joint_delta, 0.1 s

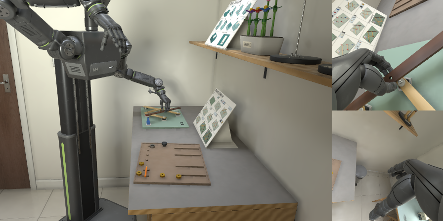R joints -2 122 23 116 -74 62 -141, 452 -305 582, 0 0 -100, 100 0 0, 81, tips 13 -10 103, 18 89 104, 3 90 105, -11 90 102, -24 88 86. L joints -48 33 44 85 94 -56 -74, 178 547 88, 0 -3 -100, -96 27 0, 19, tips 12 -23 104, 20 -55 105, 5 -55 105, -9 -36 47, -18 -35 43. Torso joints 916. Base. Camera 1067 -1019 657, -46 83 -30, 87 50 3

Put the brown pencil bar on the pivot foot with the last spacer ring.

R501499499501499500500500 L506500494492493503498485t502486496i499508498m500506498r500500500l500500500 B500500500
